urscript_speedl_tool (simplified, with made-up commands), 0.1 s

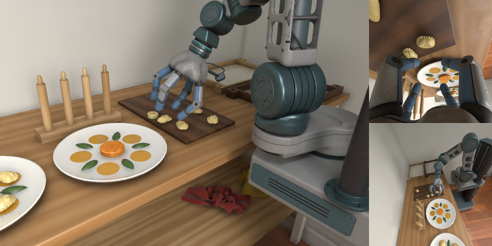R -32 340 785, -46 88 -13, -41 -34 -85, 77, tips 0 -48 158, 47 0 158, 0 48 157, -48 0 158. Base. Camera 435, 2 45 89, 100 -4 0

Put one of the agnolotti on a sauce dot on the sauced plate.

speedl(in_tool([0.026, -0.053, 0.023, 0.03, 0.05, 0.08]), a=5)
rq_move(132)
set_thumb([0.000, 0.000, 0.000])
set_index([0.000, 0.000, 0.000])
set_middle([0.000, 0.000, 0.000])
set_ring([0.000, 0.000, 0.000])
set_base([0.000, 0.000, 0.00])
